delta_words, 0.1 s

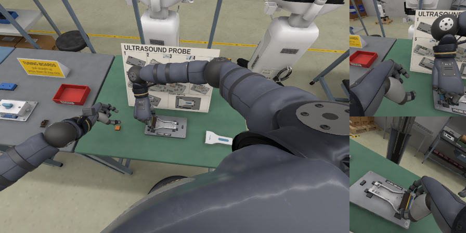R -101 618 313, 22 98 -2, -10 0 -100, 29, tips 14 17 124, 15 77 125, 6 45 63, -10 43 56, -22 42 51. L -243 540 298, 54 82 21, 37 0 -93, 24, tips 15 -20 125, 15 -74 125, 6 -43 74, -10 -40 66, -22 -39 60. Base. Head -28 61. Camera 666, 0 88 48, 100 0 0

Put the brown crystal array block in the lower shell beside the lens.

R down 4 close 15t501515498i502485498m500500500r500499500l501499501 L right 0t500500500i500499499m500500501r500500501l501500500 B500500500
